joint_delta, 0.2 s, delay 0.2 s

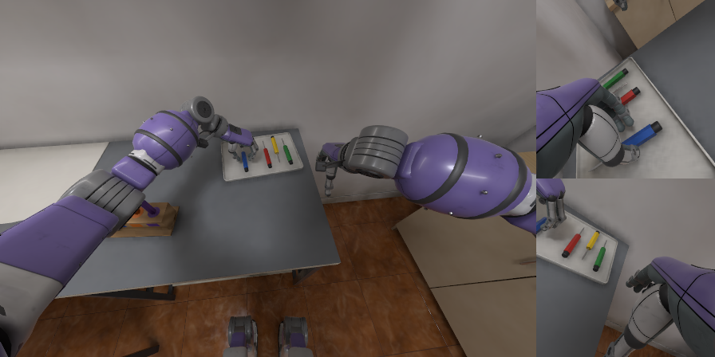R joints 77 55 -69 130 -147 82 -109, 457 -158 915, 0 0 -100, 100 0 0, 96, tips 15 -12 123, 21 106 124, 4 106 125, -13 107 122. L joints 75 22 -45 63 74 -71 -59, 590 87 839, 5 1 -100, -21 98 0, 28, tips 15 -25 125, 24 -67 125, 6 -68 126, -10 -40 66. Torso joints 445. Base. Head 0 54. Camera 153 0 1319, 58 0 -81, 0 -100 0

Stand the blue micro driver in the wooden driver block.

L497499500498499504497494t500496500i500499500m500502500r500500499 B500500500
